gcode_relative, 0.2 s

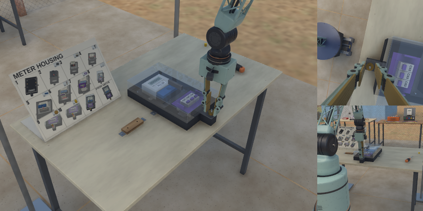R 648 -3 81, 0 0 -100, 100 8 0, 33. Camera 82 963 966, 52 -58 -62, -74 -67 0

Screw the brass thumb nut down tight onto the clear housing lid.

G91 G1 X-0.2 Y0.2 Z-0.1 A0.0 B0.0 C17.4 S32.7
